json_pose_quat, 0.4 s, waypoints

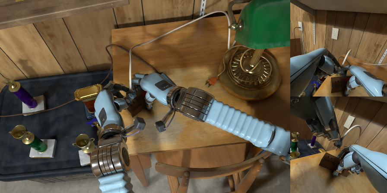R 661 -165 20, 8 19 -98, 96 -26 3, 46, tips 15 61 128, 25 123 128, 7 124 127, -10 65 58, -22 62 50. L 674 -122 106, -16 -73 -67, -98 20 1, 0, tips 18 -78 125, 18 -101 128, 6 -64 80, -10 -65 57, -22 -62 51. Camera 366 89 794, 34 -30 -89, -76 -64 -8
{"right": {"position": [0.661, -0.165, 0.020], "rotation": [0.052, -0.789, -0.605, -0.091], "gripper": 0.046, "thumb": [0.015, 0.061, 0.128], "index": [0.025, 0.123, 0.128], "middle": [0.007, 0.124, 0.127], "ring": [-0.010, 0.065, 0.058], "little": [-0.022, 0.062, 0.050]}, "left": {"position": [0.674, -0.122, 0.106], "rotation": [0.319, 0.577, -0.707, 0.256], "gripper": 0.000, "thumb": [0.018, -0.078, 0.125], "index": [0.018, -0.101, 0.128], "middle": [0.006, -0.064, 0.080], "ring": [-0.010, -0.065, 0.057], "little": [-0.022, -0.062, 0.051]}}

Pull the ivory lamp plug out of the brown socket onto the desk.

{"right": {"position": [0.653, -0.166, 0.021], "rotation": [0.062, -0.761, -0.640, -0.088], "gripper": 0.031, "thumb": [0.017, 0.077, 0.126], "index": [0.024, 0.107, 0.125], "middle": [0.006, 0.108, 0.124], "little": [-0.021, 0.062, 0.050]}, "left": {"position": [0.674, -0.122, 0.105], "thumb": [0.019, -0.096, 0.116], "index": [0.022, -0.075, 0.117], "middle": [0.007, -0.063, 0.076], "ring": [-0.009, -0.065, 0.057]}}
